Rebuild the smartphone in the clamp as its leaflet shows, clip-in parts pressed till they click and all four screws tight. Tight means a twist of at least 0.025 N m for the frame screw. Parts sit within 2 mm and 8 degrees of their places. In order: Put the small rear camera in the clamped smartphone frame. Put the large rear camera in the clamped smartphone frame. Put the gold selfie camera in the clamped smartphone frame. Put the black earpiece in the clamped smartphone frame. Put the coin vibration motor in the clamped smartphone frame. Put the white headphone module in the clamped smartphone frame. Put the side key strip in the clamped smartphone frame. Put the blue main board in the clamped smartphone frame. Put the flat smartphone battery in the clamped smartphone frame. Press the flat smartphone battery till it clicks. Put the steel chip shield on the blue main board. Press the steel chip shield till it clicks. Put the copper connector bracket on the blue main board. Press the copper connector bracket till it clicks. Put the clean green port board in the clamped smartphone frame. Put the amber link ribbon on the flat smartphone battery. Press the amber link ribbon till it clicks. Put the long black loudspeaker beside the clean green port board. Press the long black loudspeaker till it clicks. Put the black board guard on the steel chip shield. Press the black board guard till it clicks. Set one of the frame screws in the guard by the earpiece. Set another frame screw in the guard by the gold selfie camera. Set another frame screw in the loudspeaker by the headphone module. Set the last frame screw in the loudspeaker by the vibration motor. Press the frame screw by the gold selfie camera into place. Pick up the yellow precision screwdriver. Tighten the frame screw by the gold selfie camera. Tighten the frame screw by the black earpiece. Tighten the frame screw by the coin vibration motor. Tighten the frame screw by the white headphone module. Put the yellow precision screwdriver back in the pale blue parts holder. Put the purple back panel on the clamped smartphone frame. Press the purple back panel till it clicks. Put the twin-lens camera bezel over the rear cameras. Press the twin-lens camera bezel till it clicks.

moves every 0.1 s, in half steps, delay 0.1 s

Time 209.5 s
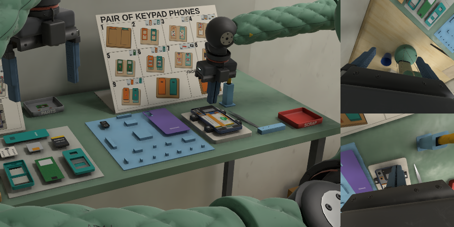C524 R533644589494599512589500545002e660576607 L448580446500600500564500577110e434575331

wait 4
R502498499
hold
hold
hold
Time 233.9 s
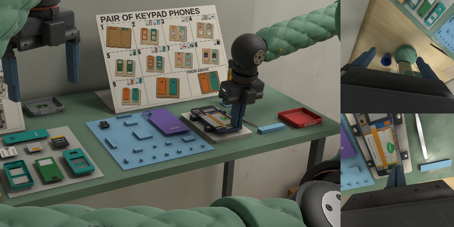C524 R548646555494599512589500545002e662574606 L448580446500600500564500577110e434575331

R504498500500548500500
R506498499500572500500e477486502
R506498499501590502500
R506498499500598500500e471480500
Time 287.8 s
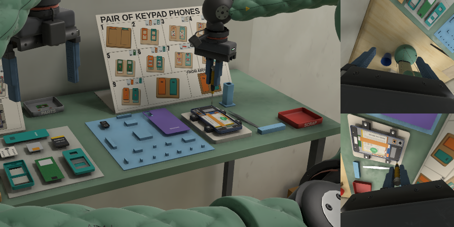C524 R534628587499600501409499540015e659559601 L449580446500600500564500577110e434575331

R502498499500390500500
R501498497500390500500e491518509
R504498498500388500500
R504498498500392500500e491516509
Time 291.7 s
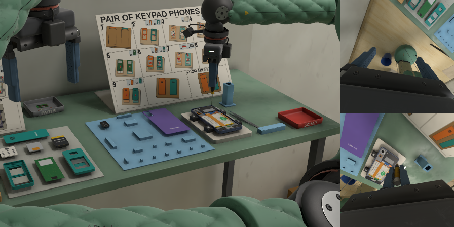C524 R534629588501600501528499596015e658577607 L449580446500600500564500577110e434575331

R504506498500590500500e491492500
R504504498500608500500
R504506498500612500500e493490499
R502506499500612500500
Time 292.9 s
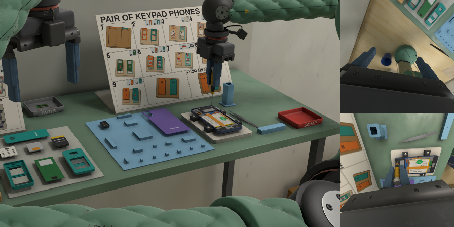C524 R534629587500600499532499405015e659570605 L448580446500600500564500577110e434575331

R502506499500614500500e492486497
R502506499500610500500
R502504499500608500500e490486498
R502506499500610500500
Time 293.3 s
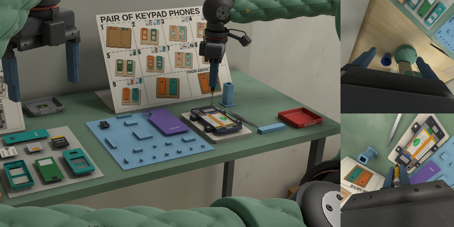C524 R534629587499600499451499413015e660567604 L448580446500600500564500577110e434575331

R502506499500612500500e489484496
R502504499500610500500
R502504499500612500500e488482497
R502504499500612500500
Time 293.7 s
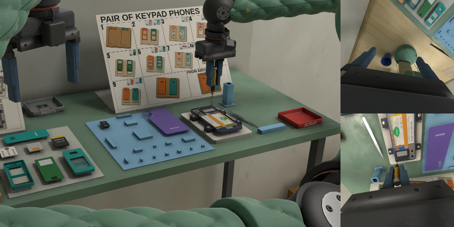C524 R534629587499600500403499477015e660564603 L448580446500600500564500577110e434575331

R502504499500612500500e487480495
R502504499500612500500
R502504499500612500500e484478494
R502504499500612500500
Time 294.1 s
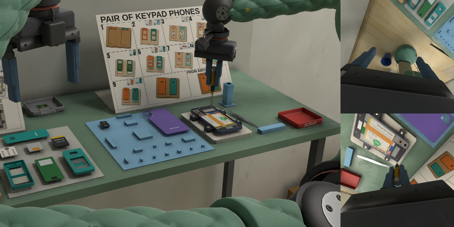C524 R534629587499600501413499549015e659559601 L448580446500600500564500577110e434575331

R502504499501612502500e486476493
R502504499501610502500
R502504499500576500500e484480494
hold
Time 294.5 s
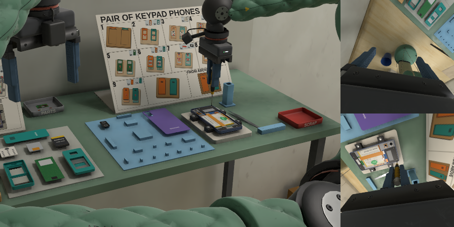C524 R534629587500600502467498594015e658554599 L449580446500600500564500577110e434575331

R502504499498506501500
hold
hold
hold
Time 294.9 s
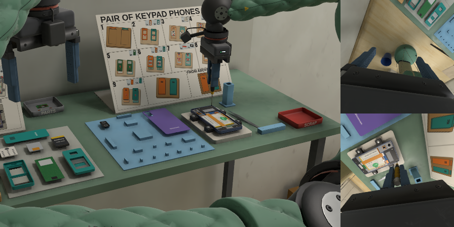C524 R533629587500600501469499595015e658554599 L448580446500600500564500577110e434575331

R504498498
R504494498500492500500
R502494499500454500500
R502494499500412500500e492516510
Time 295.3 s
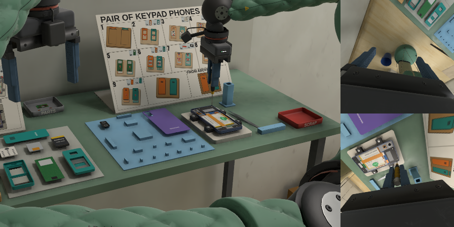C524 R534629587500600501456499590015e658555600 L448580446500600500564500577110e434575331

R502496499500392500500
R502498499500392500500e492520510
R502498499500392500500
R503498497500390500500e493520510
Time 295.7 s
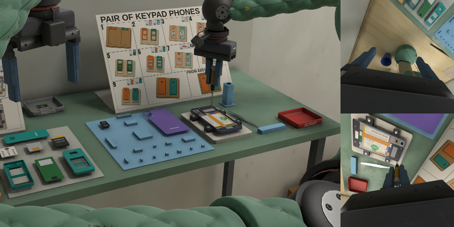C524 R534629587499600500402499519015e659560602 L448580446500600500564500577110e434575331

R503498497500388500500
R502498499500388500500e491518509
R502498499500388500500
R502496499500390500500e491518509
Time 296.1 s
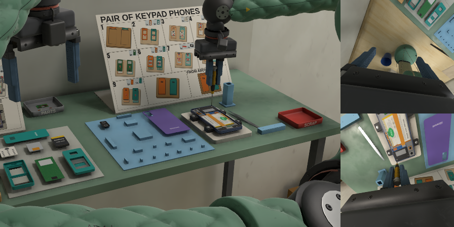C524 R534629587499600500421499439015e659564603 L448580446500600500564500577110e434575331

R504498498500392500500
R504498498500390500500e490514507
R502498499500392500500
R502496499500390500500e490514507
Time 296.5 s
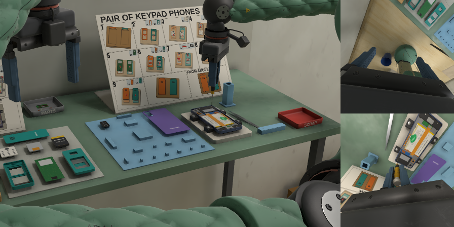C524 R534629587499600500481500402015e660568604 L449580446500600500564500577110e434575331

R502498499500388500500
R502498499500392500500e487512506
R502498499499392498500
R502496499500390500500e487510506
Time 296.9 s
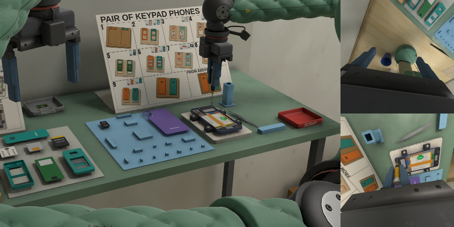C524 R534629587500600499569499428015e659571605 L449580446500600500564500577110e434575331

R503498501500388500500
R502498499500390500500e487512506
R502498499499392498500
R502496499500392500500e489510505
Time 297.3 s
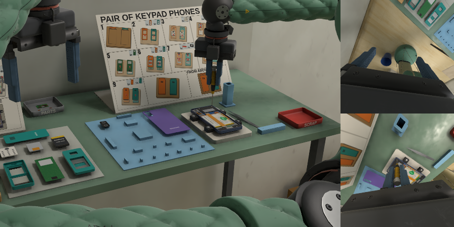C524 R534629587501600500600499493015e659574606 L449580446500600500564500577110e434575331

R502498499500392500500
R502496499500390500500e486508504
R500498500499390498500
R499498498500388500500e489510505
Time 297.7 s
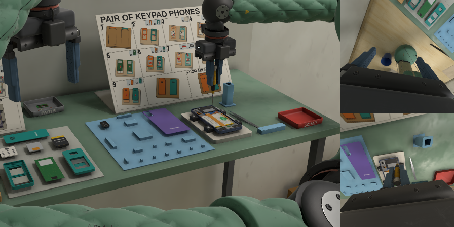C524 R534629588501600500573499569015e658576607 L449580446500600500564500577110e434575331

R499498498500390500500
R502496499500424500500
R504498498500466500500
hold
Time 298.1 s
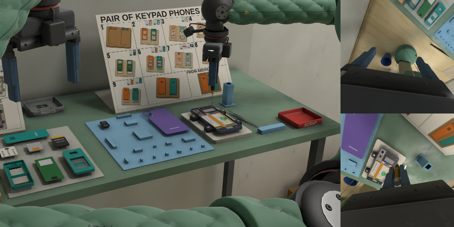C524 R534629588500600501525499597015e659578607 L448580446500600500564500577110e434575331

hold
R499498498
R499500498
R502502499
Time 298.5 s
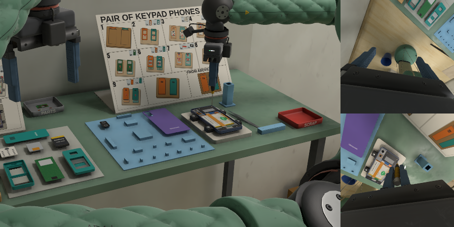C524 R534629587500600501525499597015e658578607 L449580446500600500564500577110e434575331

R502502499
hold
hold
hold
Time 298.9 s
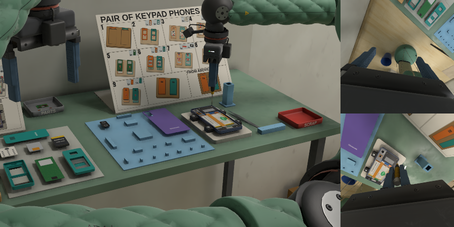C524 R534629588500600501525499597015e658578608 L449580446500600500564500577110e434575331

R502502499
R502504499500508500500
R502504499500542500500e491492500
R504504498500578500500
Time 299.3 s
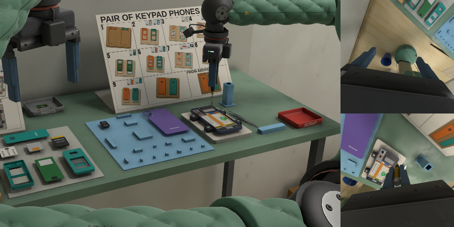C524 R534629588500600501537499593015e658577607 L449580446500600500564500577110e434575331

R504504498500598500500e491492500
R502504499500600500500
R502504499500602500500e491490500
R504506498498600501500
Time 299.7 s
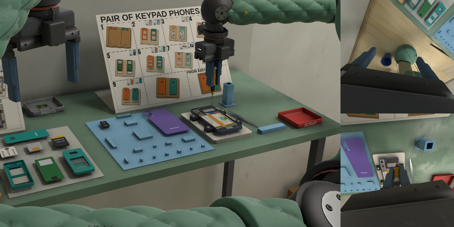C524 R534629587501600500594499535015e658575607 L448580446500600500564500577110e434575331

R504506498499602503500e497494499
R504504498500600500500
R502504499500600500500e491490500
R502506499500600500500
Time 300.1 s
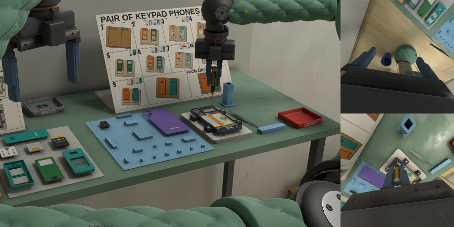C524 R534629587501600500595499469015e659573606 L448580446500600500564500577110e434575331

R504506498500600500500e493490499
R504504498500594500500
R504504498500558500500
R502506499500522500500
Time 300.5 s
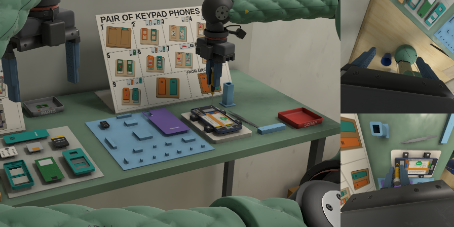C524 R534629587500600500560499420015e659571606 L448580446500600500564500577110e434575331

hold
hold
hold
hold
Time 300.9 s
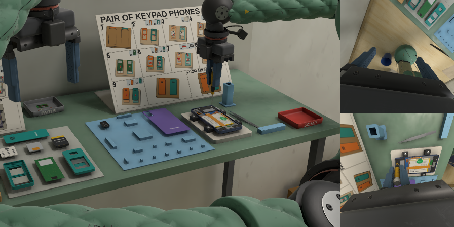C524 R534629587500600500558499419015e659571606 L448580446500600500564500577110e434575331

R503500501
R503496501501500502500
R502494499
hold
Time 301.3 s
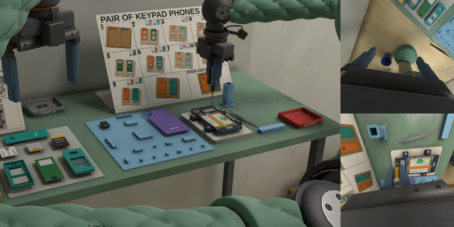C524 R534629587500600500558500419015e659571606 L448580446500600500564500577110e434575331

hold
R504498498
R502500499
R502502499
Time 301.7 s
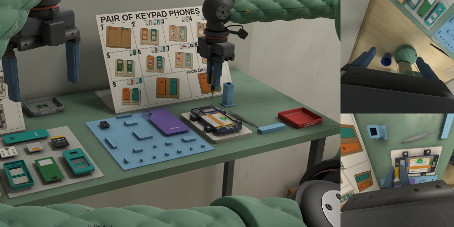C524 R534629587500600500558500419015e659572606 L449580446500600500564500577110e434575331

hold
hold
hold
hold
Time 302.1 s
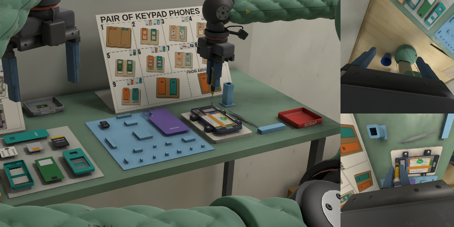C524 R534629587500600500558500419015e659572606 L449580446500600500564500577110e434575331

R502502499
R502504499500506500500
R502504499500542500500e488492499
R502504499500580500500
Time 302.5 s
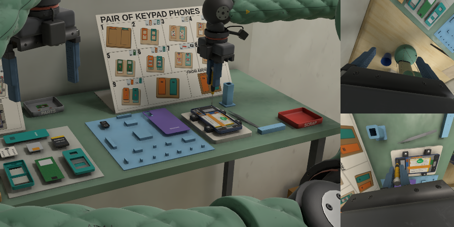C524 R534629587500600500547500412015e659571605 L449580446500600500564500577110e434575331

R502506499500598500500e493488499
R502504499500602500500
R502504499500600500500e488486499
R502504499500594500500
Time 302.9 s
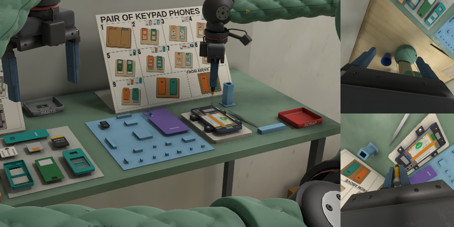C524 R534629587500600500467500406015e659568604 L448580446500600500564500577110e434575331

R502504499500558500500
hold
R502504499500504500500
hold
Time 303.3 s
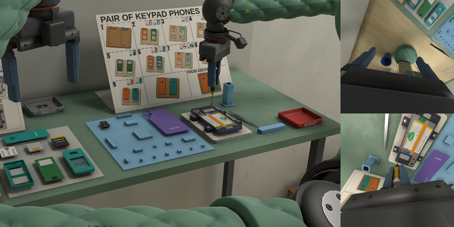C524 R534629587500600500451500413015e659567604 L448580446500600500564500577110e434575331

hold
R502504499500542500500e488490499
R502504499500584500500
R502504499500602500500e488484497
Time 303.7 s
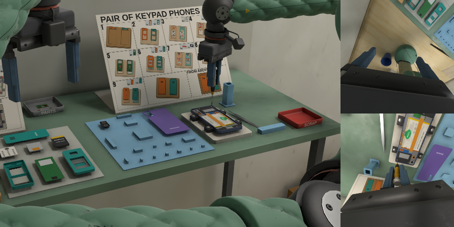C524 R534629587500600500420500439015e659566604 L449580446500600500564500577110e434575331

R502504499500604500500
R502504499500602500500e488484497
R502504499500602500500
R502504499500600500500e489482496
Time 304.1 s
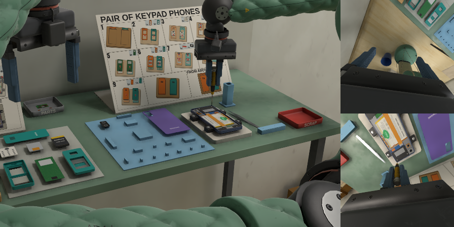C524 R534629587500600500401500513015e659562603 L448580446500600500564500577110e434575331

R502504499500602500500
R502504499500602500500e487482495
R502504499500594500500
R502504499500558500500
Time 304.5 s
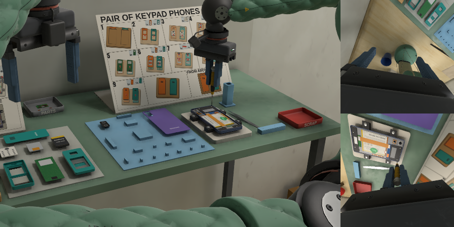C524 R534629587500600500429500571015e658558601 L448580446500600500564500577110e434575331

R502504499500522500500
hold
hold
hold
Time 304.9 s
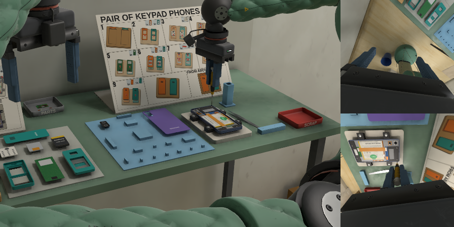C524 R534629587500600501437500577015e658558601 L448580446500600500564500577110e434575331

R504494498
R502484499500492500500e493514508
R499482498500466500500e490526513
R497488497500438500500e488522512
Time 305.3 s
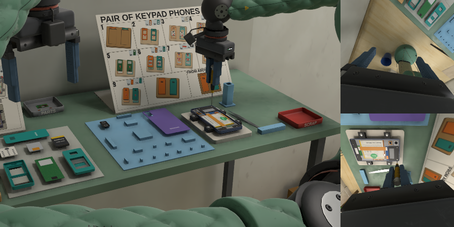C524 R533627587500600500428500570015e659561602 L448580446500600500564500577110e434575331

R496492495500420500500e484514509
R496494495500410500500e484512507
R496496495500400500500
R496496495500394500500e484516509
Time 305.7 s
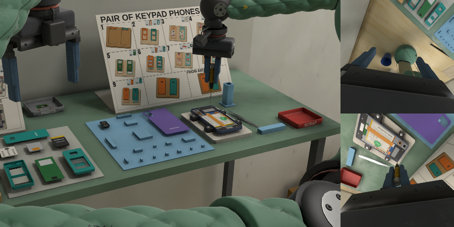C524 R532627586500600501400500499015e657564603 L448580446500600500564500577110e434575331

R497498497498394501500
R497498497498392501500e485512507
R496498495500392500500
R496496495500394500500e484512507
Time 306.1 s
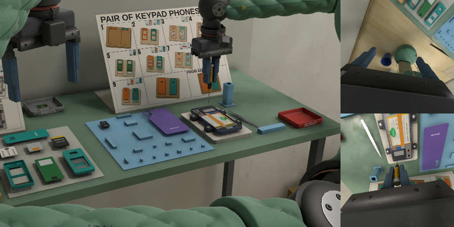C524 R531627586500600500432500427015e656567605 L449580446500600500564500577110e434575331

R496498495500390500500
R496498495500390500500e484514507
R498498496500392500500
R498498496500394500500e485512507
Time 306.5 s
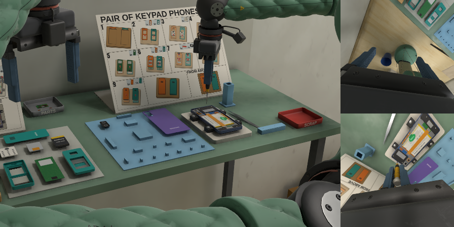C524 R530627585500600500498500400015e655570606 L448580446500600500564500577110e434575331

R496498495498392501500
R496498495498392501500e483510506
R497498497500394500500
R496496495500392500500e478510505
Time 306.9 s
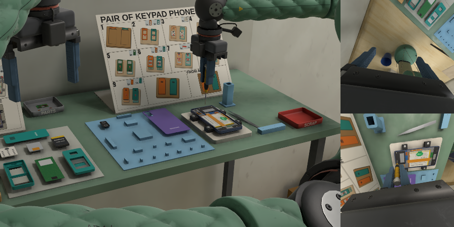C524 R528627585500600500572500431015e653573607 L448580446500600500564500577110e434575331

R496498495500394500500
R496498495500394500500e483510506
R498498496500396500500
R496496495500394500500e483510506
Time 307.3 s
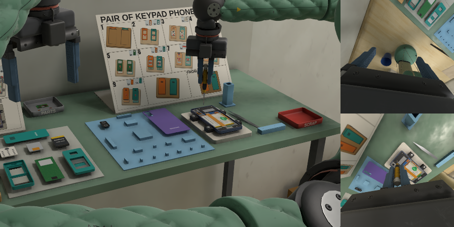C524 R527627584500600500599500514015e651575608 L448580446500600500564500577110e434575331

R496498495500392500500
R496498495500392500500e480510505
R497500497500392500500
R497496497500392500500e482510504
